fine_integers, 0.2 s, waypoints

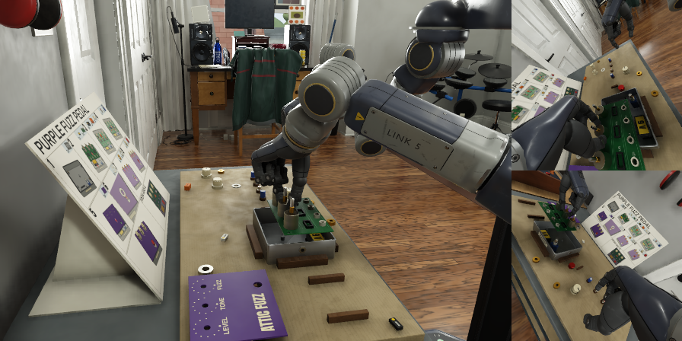R 398 -215 133, 2 1 -100, 90 43 2, 31, tips 15 15 124, 15 79 125, 6 43 74, -10 40 66, -22 39 59. L 509 77 128, -1 -3 -100, -36 93 -2, 9, tips 15 -30 124, 16 -63 125, 6 -45 63, -10 -42 56, -22 -41 51. Base. Camera 669 680 405, -17 -93 -34, -99 17 1
39810,-21455,13316,16771,26433,327,3118,1527,1484,12445,1501,7889,12529,611,4315,7385,-980,4018,6597,-2167,3927,5935,50950,7651,12799,5715,-30741,429,903,1522,-2970,12412,1604,-6277,12543,642,-4469,6282,-1034,-4186,5590,-2171,-4120,5102,0,0,0

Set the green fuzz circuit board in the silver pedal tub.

39809,-21427,13339,16765,26433,330,3092,1472,1447,12446,1497,7884,12531,613,4315,7395,-980,4017,6604,-2147,3930,5943,52039,2640,10500,5585,-30970,443,0,1652,-4571,11940,1828,-4621,11983,639,-4471,6273,-964,-4150,5643,-2102,-4072,5144,-75,9,1
